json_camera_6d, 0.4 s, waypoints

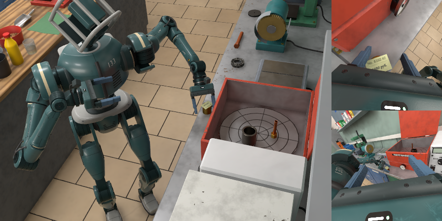R -201 -83 1427, 94 -24 25, 35 67 -66, 110. L 189 -2 1779, 17 99 -2, -98 17 -5, 79. Camera 1254, -8 -73 -68
{"right": {"position": [-0.201, -0.083, 1.427], "rotation": [0.009, -0.707, -0.707, 0.346, 0.665, -0.661], "gripper": 0.110}, "left": {"position": [0.189, -0.002, 1.779], "rotation": [0.049, -0.030, -0.998, -0.985, 0.165, -0.053], "gripper": 0.079}}

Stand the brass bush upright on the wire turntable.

{"right": {"position": [-0.201, -0.083, 1.427], "rotation": [0.009, -0.707, -0.707, 0.346, 0.666, -0.661], "gripper": 0.110}, "left": {"position": [0.190, 0.012, 1.790], "rotation": [0.055, -0.023, -0.998, -0.985, 0.160, -0.058], "gripper": 0.039}}
